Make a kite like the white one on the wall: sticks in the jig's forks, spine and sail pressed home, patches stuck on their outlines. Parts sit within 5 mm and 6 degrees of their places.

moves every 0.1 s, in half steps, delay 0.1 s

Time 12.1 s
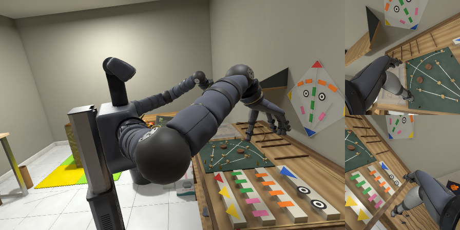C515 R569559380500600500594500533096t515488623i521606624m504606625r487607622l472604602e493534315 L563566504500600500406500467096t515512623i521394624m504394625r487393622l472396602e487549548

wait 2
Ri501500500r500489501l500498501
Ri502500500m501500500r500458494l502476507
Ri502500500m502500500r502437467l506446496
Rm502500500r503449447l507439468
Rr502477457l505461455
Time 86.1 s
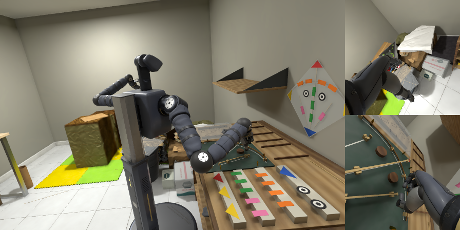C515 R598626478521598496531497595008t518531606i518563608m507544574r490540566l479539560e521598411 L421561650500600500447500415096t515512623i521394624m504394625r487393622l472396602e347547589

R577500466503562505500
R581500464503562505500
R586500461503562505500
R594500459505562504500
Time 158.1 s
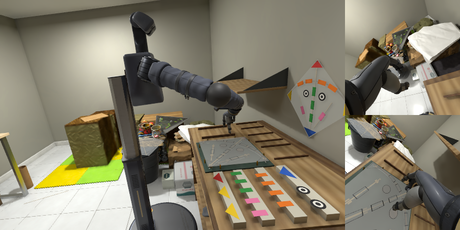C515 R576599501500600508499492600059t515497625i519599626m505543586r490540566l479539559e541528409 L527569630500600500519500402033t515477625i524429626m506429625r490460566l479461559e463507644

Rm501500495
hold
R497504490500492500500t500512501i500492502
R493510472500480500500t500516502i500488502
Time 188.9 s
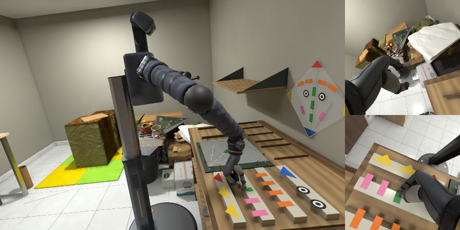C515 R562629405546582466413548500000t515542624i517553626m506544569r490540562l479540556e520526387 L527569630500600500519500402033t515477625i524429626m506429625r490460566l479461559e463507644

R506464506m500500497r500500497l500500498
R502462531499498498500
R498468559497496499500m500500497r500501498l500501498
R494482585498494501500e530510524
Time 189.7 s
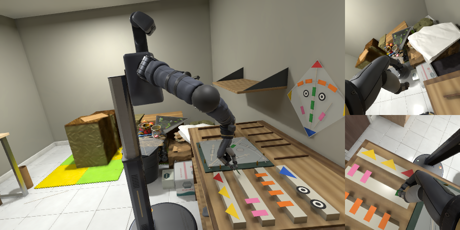C515 R561620431549582470413549492000t515542624i517553626m506545563r490541557l478541552e526527392 L527569630500600500519500402033t515477625i524429626m506429625r490460566l479461559e463507644

R486500606505474497500r499501499
R486500606508468493500
R486502603511464491500
R485502601514460489500
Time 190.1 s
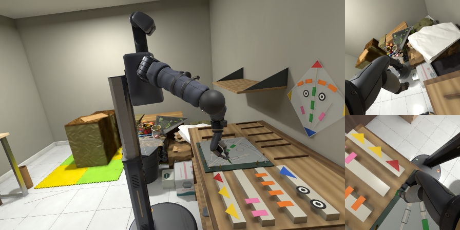C515 R559620454556581484418552477000t515542624i517553626m506545563r490542556l478542551e534534403 L527569630500600500519500402033t515477625i524429626m506429625r490460566l479461559e463507644

R486502599516456488500
R489510588516458491500
R490520571512466493500
R494528541507480496500
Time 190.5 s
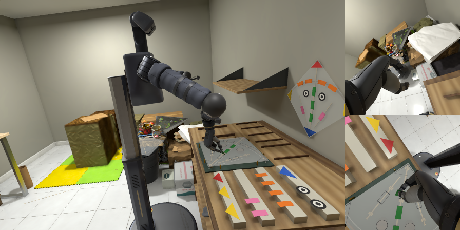C515 R556622477563576513433562459000t515542624i517553626m506545563r490542556l478542551e538540413 L527569630500600500519500402033t515477625i524429626m506429625r490460566l479461559e463507644

R498530513
R495526496498500504500
R492518491495500508500
R494510494496500505500
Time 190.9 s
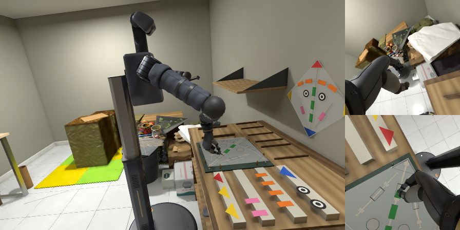C515 R555627478562577514434561457000t515542624i517553626m506545563r490542556l478542551e537542415 L527569630500600500519500402033t515477625i524429626m506429625r490460566l479461559e463507644

hold
R500500500498500501500
hold
hold
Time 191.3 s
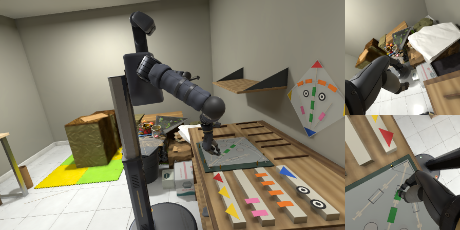C515 R555628478561578513433559455000t515542624i517553626m506545563r490542556l478542551e537542416 L527569630500600500519500402033t515477625i524429626m506429625r490460566l479461559e463507644

R502506496492496507500t501507498i500492497r500501499
R503510494484492516500t501505499i500494498m500500501r500501500
R503510498476494523500t501504499i500496498m500499502r500500502l501499501
R505506504473498525500t501504499m500499504r500499503l501499502
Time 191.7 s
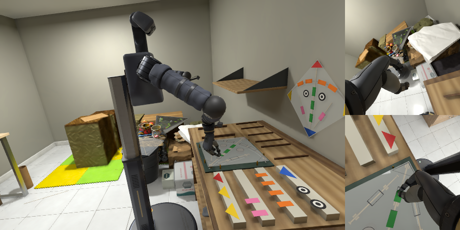C515 R555630476554584509430550449000t515542624i516553626m506545563r490543556l478542551e539542418 L527569630500600500519500402033t515477625i524429626m506429625r490460566l479461559e463507644

R506502506471500526500t501503499i500497499m500499504r500499503l501499503
R506502506471500526500t501502499m500500504r500499503l500499503
R507502508468500528500i501497499m500500503r500500503l500499503
R507502508464502530500i500498499m500500503r500500502
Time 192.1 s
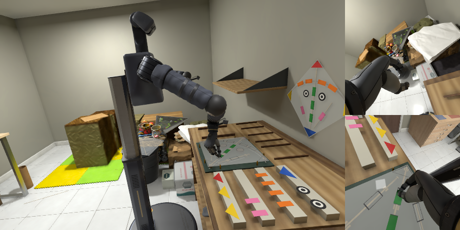C515 R556631477534593487423520440000t515541624i516553626m506544569r490541561l478540555e544544435 L527569630500600500519500402033t515477625i524429626m506429625r490460566l479461559e463507644

R508504509465502532500r500500502
R505508509468500528500t500502500l501500501
R503506505480500517500m500500501
hold
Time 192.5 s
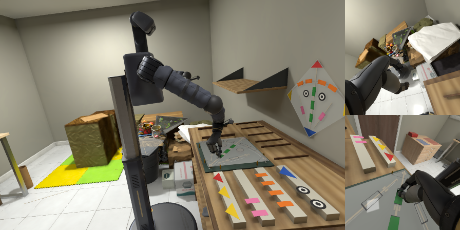C515 R556631478516593467421491439000t516542624i516554626m506544571r490541563l479539557e544547452 L527569631500600500519500402033t515477625i524429626m506429625r490460566l479461559e463507644

R499506498m500500501r500499501l500500501
hold
hold
hold
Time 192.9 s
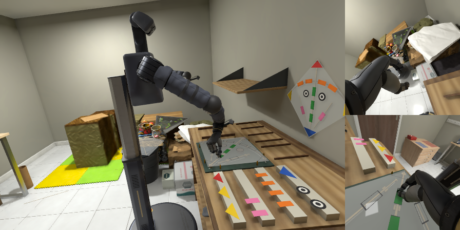C515 R556631478515593466421491439000t516542625i516554626m506544571r490540564l479539558e544548452 L527569630500600500519500402033t515477625i524429626m506429625r490460566l479461559e463507644

R498506497t499501500i500498500
R496506493t499500500i500499500
R493506492t500499500i500501500
R490506492t500498500i500502500
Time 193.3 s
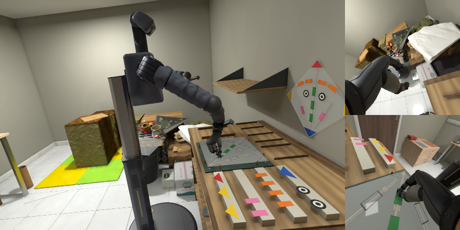C515 R556631478516593466421491439000t516541625i516554626m506544571r490540564l479539558e544548452 L527569631500600500519500402033t515477625i524429626m506429625r490460566l479461559e463507644

R489506490t500497500i500504500
R487506489t499496500i499505500
R486506488t498486499i498514499m500500501r500500501l500500501
R486506488t498483499i498518499m500500502r500500502
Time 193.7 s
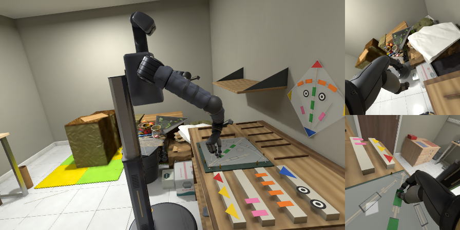C515 R554631477516593467421492439001t517535625i516559625m506544572r490540564l478539558e544548450 L527569631500600500519500402033t515477625i524429626m506429625r490460566l479461559e463507644

R489506490t497483498i499513499l500500501
Rt497487499i500503500l501500501
Rt496490500i500497501m500500501
hold
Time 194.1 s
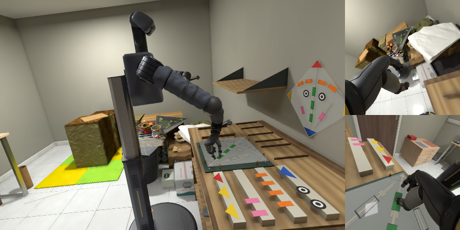C515 R553631476516593466421491439019t516523622i515571625m506544573r490540566l479539559e543548449 L527569630500600500519500402033t515477625i524429626m506429625r490460566l479461559e463507644

hold
Rt497495502
hold
Rt496496502
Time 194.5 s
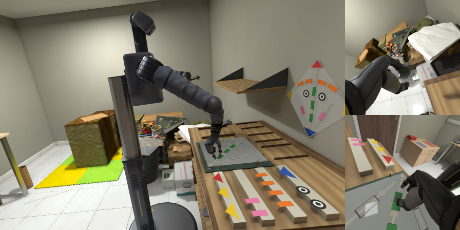C515 R553631476516593466421491439019t516522623i515569626m506544574r490540566l479539559e543548449 L527569630500600500519500402033t515477625i524429626m506429625r490460566l479461559e463507644

R502504499t496496502
R504500500t496497502
R506496503
R514496512t497497501
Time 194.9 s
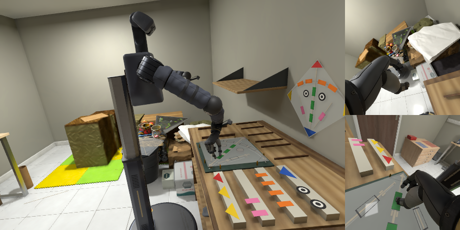C515 R553630476516593466421491439020t513522625i515569626m506544574r490540566l479539559e544548449 L527569630500600500519500402033t515477625i524429626m506429625r490460566l479461559e463507644

R519498521t499500500
R514504515t501502500
R506510506t502504499
R502510499t502504499
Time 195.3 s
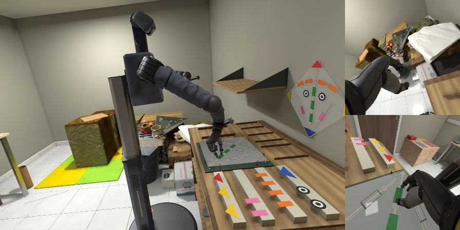C515 R556631480516593466421491439019t513522625i515569626m506544574r490540566l479539559e544548453 L527569631500600500519500402033t515477625i524429626m506429625r490460566l479461559e463507644

R500506496t502503499
R497500490
R489494486t501502500e505492481
R475494473t500501500e504492463
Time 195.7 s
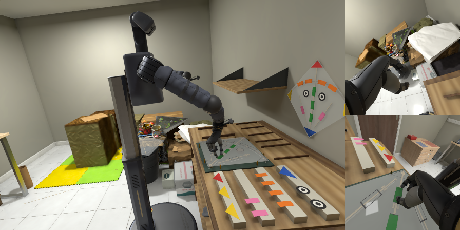C515 R556631479516593467421491439016t515525624i515569626m506544574r490540566l479539559e544548453 L527569630500600500519500402033t515477625i524429626m506429625r490460566l479461559e463507644

R465498465t500499500e500494453
R472506472t500499500e496502470
R487510487
R498508497
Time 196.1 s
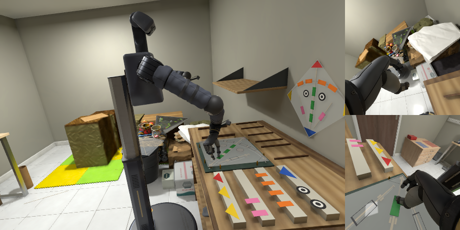C515 R550631473516593467421492439016t515525624i515569626m506544574r490540566l479539559e544547445 L527569630500600500519500402033t515477625i524429626m506429625r490460566l479461559e463507644

hold
Rt499500500
hold
Rt498498501
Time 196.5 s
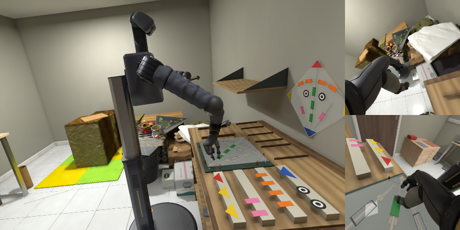C515 R550631473516593467421492439015t516526624i515569626m506544574r490540566l479539559e544547445 L527569631500600500519500402033t515477625i524429626m506429625r490460566l479461559e463507644

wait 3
Rt498498500
hold
hold
Rt497497500
hold
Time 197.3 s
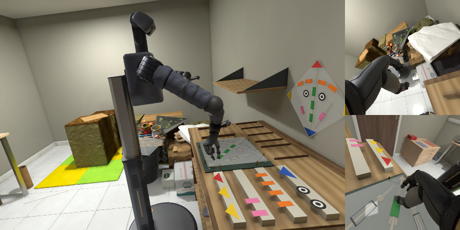C515 R550631473516593466421492439015t515526625i515569626m506544574r490540566l479539559e544547445 L527569630500600500519500402033t515477625i524429626m506429625r490460566l479461559e463507644

hold
hold
hold
hold
Rt497497501
hold
hold
hold
hold
Rt497496500
hold
hold
hold
hold
hold
hold
hold
hold
hold
hold
Rt497496501
hold
hold
hold
hold
hold
hold
hold
hold
hold
hold
hold
Rt496495500
hold
hold
hold
hold
hold
hold
hold
hold
Rt497496501
hold
hold
hold
Rt497495500
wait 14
Rt498496501
hold
hold
hold
hold
Rt497496501
hold
hold
hold
hold
hold
Rt497495500
hold
hold
hold
hold
hold
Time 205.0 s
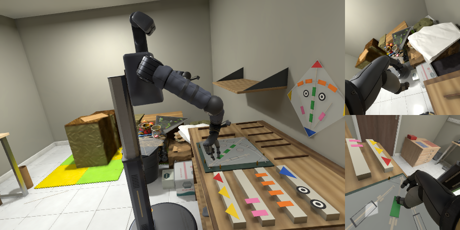C515 R550631473516593466421492439016t515525624i515569626m506544574r490540566l479539559e544547445 L527569630500600500519500402033t515477625i524429626m506429625r490460566l479461559e463507644

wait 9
R501484495
R503466482503504498500e516470468
R508468447507512491500t500501500e516458433
R510482411510520485500t502503500e503458398
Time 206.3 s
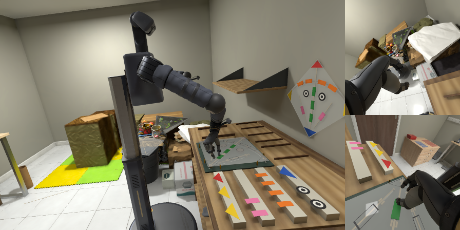C515 R551626468518593468419496442020t513521625i515569626m506544574r490540566l479539559e546542438 L527569631500600500519500402033t515477625i524429626m506429625r490460566l479461559e463507644

R510494387512524481500t502504500e486462381
R511496384512526481500
R511498384512526481500
R510498387511524480500
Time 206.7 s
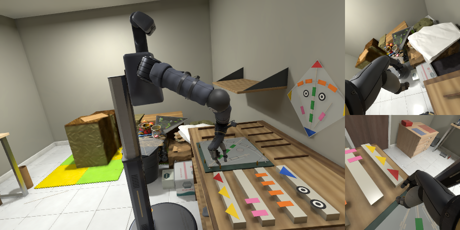C515 R554625444525593472410512458016t514525625i515569626m506544574r490540566l479539559e541534412 L527569630500600500519500402033t515477625i524429626m506429625r490460566l479461559e463507644

R511498389508524479500
R511498389508526479500
R512498386507526477500
R512498386506526478500
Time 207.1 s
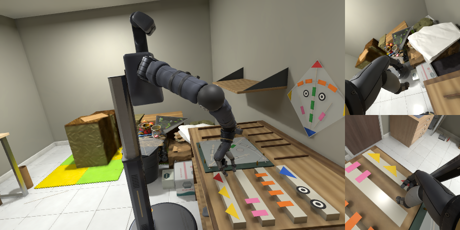C515 R556625423533590473407527474016t514525625i515569626m506544574r490540566l479539559e532528397 L527569631500600500519500402033t515477625i524429626m506429625r490460566l479461559e463507644

R511498389504524479500
R512500391503524477500
R512508398503522477500
R509516413503520482500
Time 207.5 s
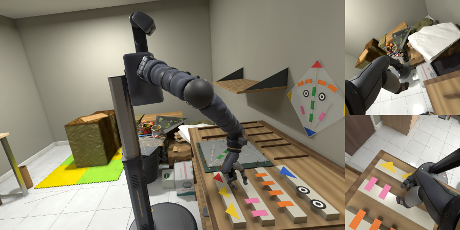C515 R559624399543585468410543493016t514525625i515569626m506544574r490540566l479539559e520521385 L527569630500600500519500402033t515477625i524429626m506429625r490460566l479461559e463507644

R505528449501512490500
R503538482500504496500
R509532499
R513518502
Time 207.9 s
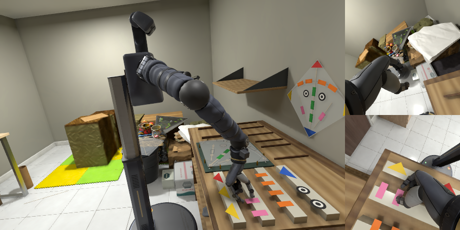C515 R560631390546582466413549499016t514525625i515569626m506544574r490540566l479539559e516521383 L527569630500600500519500402033t515477625i524429626m506429625r490460566l479461559e463507644

R511506503
hold
hold
hold
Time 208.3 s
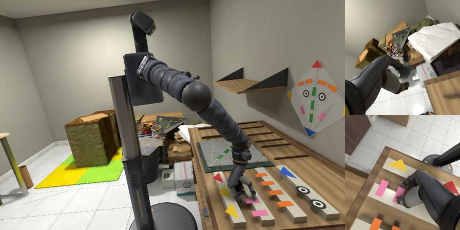C515 R562632390546582466413549499016t514525625i515569626m506544574r490540566l479539559e518523384 L527569630500600500519500402033t515477625i524429626m506429625r490460566l479461559e463507644

Rt500505500i500495500
R498500501t500506500
R498498501t500506500i500494500
R497496499t501506500i501494500
